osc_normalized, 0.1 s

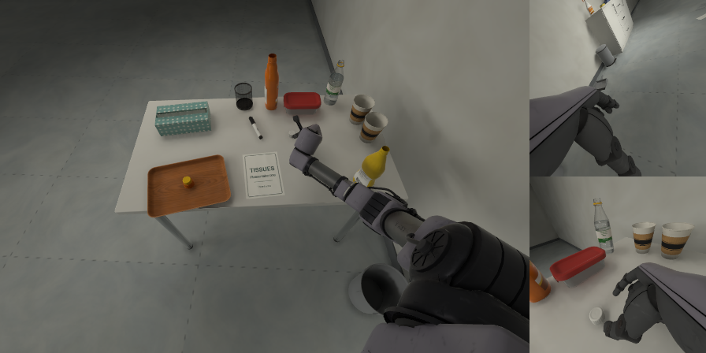R 481 -677 787, 63 -17 -76, -38 -92 -10, 28, tips 15 17 124, 23 76 125, 5 44 74, -11 40 66, -27 37 59. L 290 461 690, 7 5 -100, 98 -18 6, 96, tips 15 12 123, 26 -105 124, 5 -106 125, -16 -106 122, -40 -102 103. Base. Head -53 58. Camera 201 -55 1524, 32 -42 -85, -80 -60 0

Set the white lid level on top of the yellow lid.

[0.056, -0.014, -0.038, 0.000, 0.000, 0.000, 0.41, 0.000, 0.000, 0.000, 0.000, 0.000, 0.000, 0.000, 0.000, 0.000, 0.000, 0.000, 0.000, 0.000, 0.000, 0.000, 0.000, 0.000, 0.000, 0.000, 0.000, 0.000, -1.00, 0.000, 0.000, 0.000, 0.000, 0.000, 0.000, 0.000, 0.000, 0.000, 0.000, 0.000, 0.000, 0.000, 0.000, 0.000, 0.000, 0.000, 0.000, 0.000, 0.000]
